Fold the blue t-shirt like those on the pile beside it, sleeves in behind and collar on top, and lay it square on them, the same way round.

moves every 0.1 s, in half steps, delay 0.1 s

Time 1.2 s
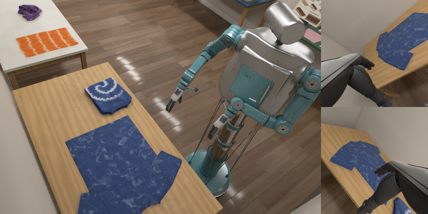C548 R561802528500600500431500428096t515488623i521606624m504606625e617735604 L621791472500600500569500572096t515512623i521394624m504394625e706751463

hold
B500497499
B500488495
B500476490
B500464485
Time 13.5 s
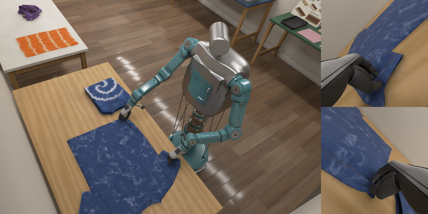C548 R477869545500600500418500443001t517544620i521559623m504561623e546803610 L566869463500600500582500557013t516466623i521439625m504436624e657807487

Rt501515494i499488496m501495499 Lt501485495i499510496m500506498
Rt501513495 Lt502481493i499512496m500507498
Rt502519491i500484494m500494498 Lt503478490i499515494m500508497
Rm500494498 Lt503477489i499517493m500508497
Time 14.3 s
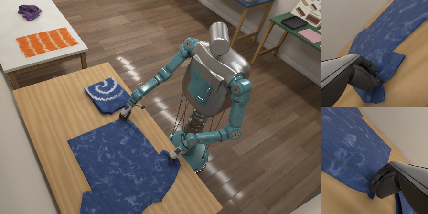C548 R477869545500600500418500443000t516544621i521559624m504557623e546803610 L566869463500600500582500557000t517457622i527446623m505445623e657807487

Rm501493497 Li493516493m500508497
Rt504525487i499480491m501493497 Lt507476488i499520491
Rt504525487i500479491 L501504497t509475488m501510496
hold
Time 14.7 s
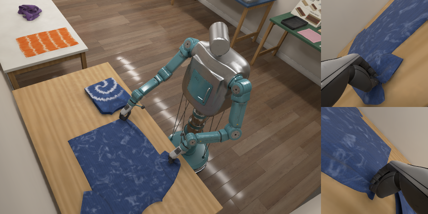C548 R477869545500600500418500443000t515545621i519559625m504556623e546803610 L566869463500600500582500557000t510456621i517445624m504444624e657807487

Li501521490
Lt508474487m501511495
Rm500492497
Lt507474486
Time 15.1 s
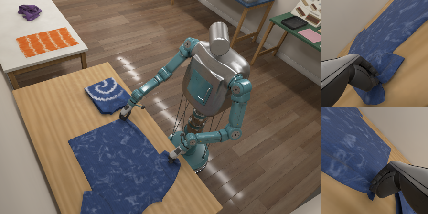C548 R477869545500600500418500443000t514545621i517559625m504556623e546803610 L566869463500600500582500557000t512456622i522446625m504444624e657807487

hold
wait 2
R501498504 L503494501
R505490507 L508486503
R507486508 L510480505
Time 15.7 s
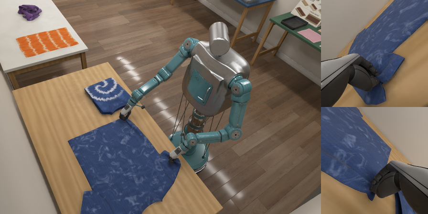C548 R478868545500600500418501443000t514544622i517559625m504556624e546803610 L567868463500600500582500557000t512456622i523446624m505444625e658807487

R510486509i503478490m501492496 L513480506
R515488511t505526486 L516482509
R518492514 L520486512
R527494520t503526486 L526488518
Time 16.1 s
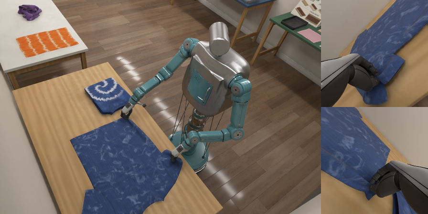C548 R480866548500600500418501443000t516545622i522558625m504555624e548804614 L570864464500600500582500557000t512456622i523447624m505444625e661807487

R533496524 L532488522
R539496528 L538488526
R541496529 L540490527
R542498531 L543492529
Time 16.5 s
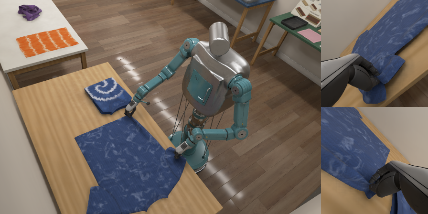C548 R487865553500600500418500443000t516545622i523557625m504555624e553807621 L577861469500600500582500557000t512456622i523447624m505444625e668806488

R542498531 L543492529
R539498530 L540492527
R538498526 L538492526
R537498524 L535494525
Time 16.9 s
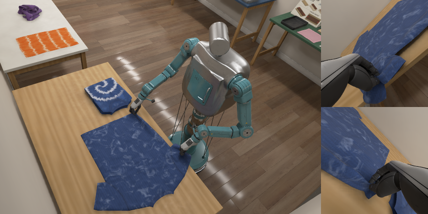C548 R496864559500600500418500443000t516545622i523557625m504555624e560809629 L586860475500600500582500557000t512456622i523447624m505444625e678805491

R535498523 L533494524
R531498525 L532494522
R530498523 L532492522e532488505
R532500522 L530494523e530488506
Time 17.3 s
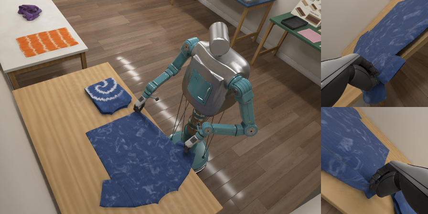C548 R503863564500600500418500443000t516545622i523557625m504555624e565810636 L593858480500600500582500557000t512456622i523447624m505444625e685803494

R531500520 L529494521e529488508
R529498521 L529494521e530486510
R529498521 L531494520
R530500523 L529496521
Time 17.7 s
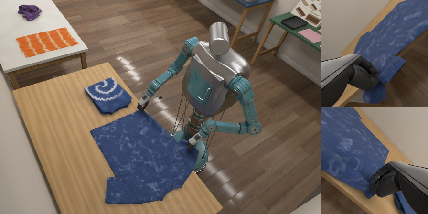C548 R510863569500600500418500443000t516545622i523557625m504555624e571809641 L599857485500600500582500557000t512456622i523447624m505444625e691800495

R529500521 L529496519
R529500519 L527496520
R526498518 L526496518
R517500511 L517498511
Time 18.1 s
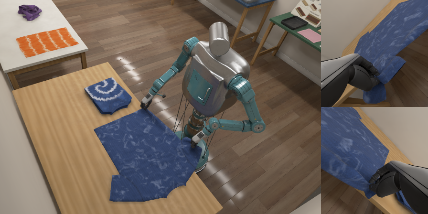C548 R516863573500600500418501443000t516545622i523557625m504555624e576808647 L605856489500600500582500557000t512456622i523447624m505444625e697797498

R506500504
L500500500
hold
hold
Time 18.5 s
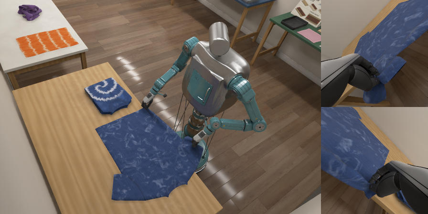C548 R517863574500600500418501443000t516545622i523557625m504555624e578808648 L606856490500600500582500557000t512456622i523447624m505444625e699796499

hold
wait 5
R497496499501500497500 L492482495
R494490496504500494500 L485464489
R492486495505500492500 L479458484
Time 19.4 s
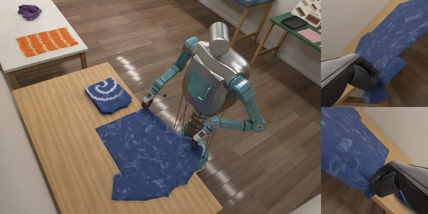C548 R517862574502600501418502443000t516545622i523557625m504555624e577808648 L605853489500600500582500557000t512456622i523447624m505444625e698796498

R492488495505500492500 L477460485
R491488493506500493500 L475462484
R491490493506500493500 L473466480
R489490494505500492500 L470470477
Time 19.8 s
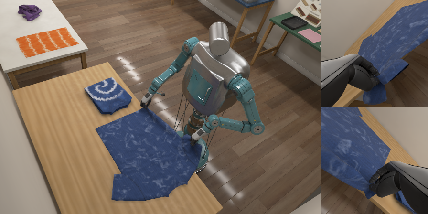C548 R516860573507600505418509443000t516545622i523557625m504555624e572808645 L600845486500600500582500557000t512456622i523447624m505444625e694797494

R486492492505500492500 L468474478
R486492490507500491500 L465476477502500499500
R486492490508500488500 L461478472503500497500
R483492489508500488500 L456480468502500495500
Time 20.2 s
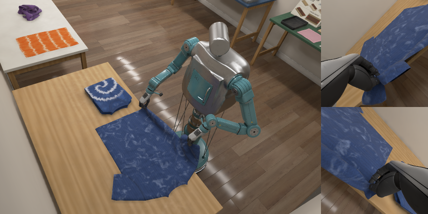C548 R513858571514599510419517443000t516545622i523557625m504555624e567809641 L593839481501600501582499557000t512456622i523447624m505444625e687800490

R482492487508500488500 L453482467502500495500
R482492486508500488500 L451482467503500497500
R482494486508500488500 L450484465503500497500
R482496486506500489500 L450490465503500497500
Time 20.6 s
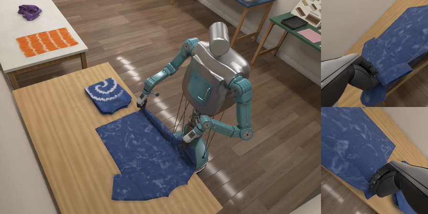C548 R510856569522596516421527445000t516546622i523557625m504555624e560808635 L583836474504600503582495557000t512456622i523447624m505444625e674802484

R480498488506500489500 L450494465504500494500
R480500488508500488500 L450500465504500494500
R480502488508500488500 L450506465504500494500
R482504486508500488500 L450514464504500494500
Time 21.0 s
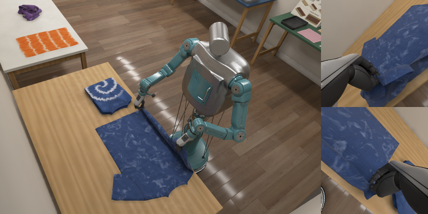C548 R506856566531593521424537447000t516546622i523557625m504555624e554807628 L573835467509599506582489557000t512456622i523447624m505444625e661803480

R482508487508500488500 L448518464504498494500
R482510487507500491500 L450524465504500494500
R482510487507500491500 L453528467504500494500
R483510489508500488500 L459530471504500494500
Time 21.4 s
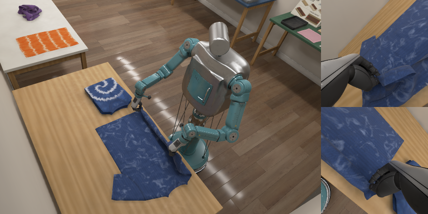C548 R503857564538589527427546449000t516546622i523557625m504555624e548805620 L563839459514599510581483556000t512456622i523447624m505444625e648802478

R485510489508500488500 L462528474504500494500
R488510490505500492500 L465528477502500495500
R488510492504500494500 L470530477503500497500
R489510494504500494500 L473532480503500497500
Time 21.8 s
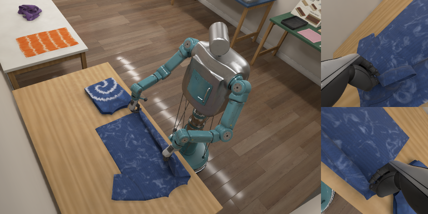C548 R500859562545584531431554452000t516546622i523557625m504555624e543801613 L555846454518597513580478556000t512456622i523447624m505444625e637800477

R491510493504500494500 L474532482503500497500
R489512494504500494500 L476534481502500495500
R489512494504500494500 L476538483
R492514495504500494500 L480540486501500497500
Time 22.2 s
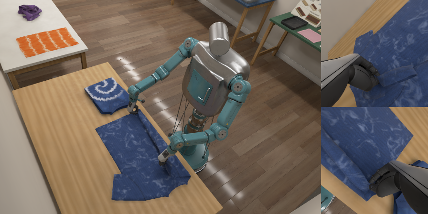C548 R498862560549581534434559454000t516546622i523557625m504555624e540799607 L549853450522596515579474555000t512456622i523447624m505444625e629797477

R494514496504500494500 L480540488503500497500
R494512496505500496500 L483542489502500495500
R494512496505500496500 L488540490502500495500
L493526494
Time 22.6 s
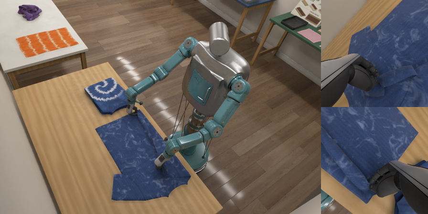C548 R496864559552577536436563456000t516546622i523557625m504555624e537795602 L546862448525595517578470554000t512456622i523447624m505444625e620793479

hold
L502500499
hold
R500502500
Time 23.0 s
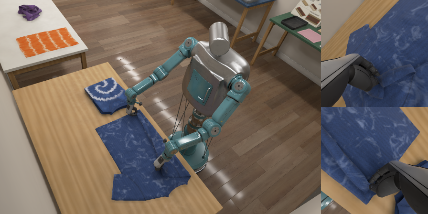C548 R496865559552577537437564456000t516546622i523557625m504555624e537794600 L545864447525595518578469554000t512456622i523447624m505444625e616792479

R500502500499500498500
hold
hold
hold
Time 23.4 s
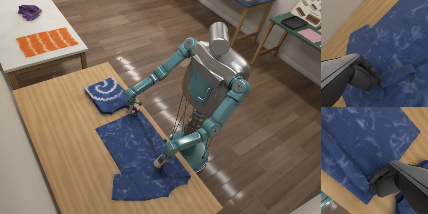C548 R496865559553576537437565456000t516546622i523557625m504555624e536794600 L545864447525595518578469554000t512456622i523447624m505444625e616792479

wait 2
Rt503524487i497480491 Lt506475487i497518491
Rt501514494i497486495m500495498 Lt505485494i497511495m500507497
Rt500496501i498497499m500502501 Lt504502501i499499500m500499500
R498498501t500488503i500502501m500505502 Lt504510503i501494501m500496501
Rt500486502i500504500m501506501 Lt504511503i500493501m500495501
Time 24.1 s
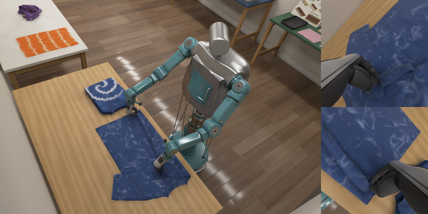C548 R496865559553576537437565456000t515543622i521557625m504556624e536794600 L545864447525595518578469554000t512458622i521445625m504443625e616792479

R497496499t500487502i500506500m500506501 L497498499t503512502i500492501m500494501
Rt500495501i500503500m500503500 Lt501505501i500496500m500497500
R499496496t500496500i500505500m500504500 L497498499t500505500i500496500m500495500
R497494499m500504500 L497498499t499502500i500499500m500498500
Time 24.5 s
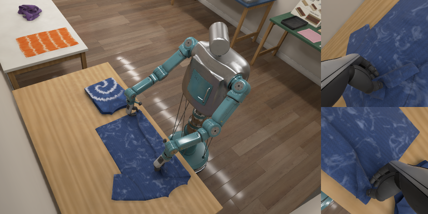C548 R496864559553576537437565456018t515530625i521563625m504563625e536793599 L545864447525595518578469554017t516470625i521437626m504438626e616791479

R497494499t500495500i500505500m500505500 L497496499t499505500i500495500m500494500
R497494499t500497500i500503500m500503500 L497496499t500502500i500498500m500498500
R497494497t500495500i500505500m500505500 L497496497t500506500i500494500m500494500
R496492495i500503500m500503500 L497494497t500502500i500498500m500498500
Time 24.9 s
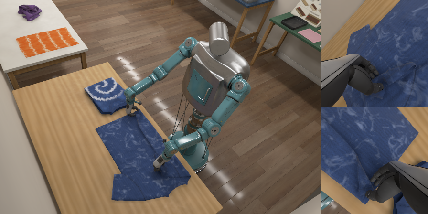C548 R495863559553576537437564456027t515526624i521568625m504568625e536793599 L544863447525595517578469554025t515473625i521433626m504433626e616791479

R494490496t500495500i500505500m500505500 L494492496t500506500i500494500m500495500
R492488495i500503500m500503500 L491486493t500502500i500498500m500498500
R488484492t500495500i500504500m500504500 L488480492t500505500i500495500m500495500
R486480490i500503500m500503500 L486478492t500502500i500499500m500498500
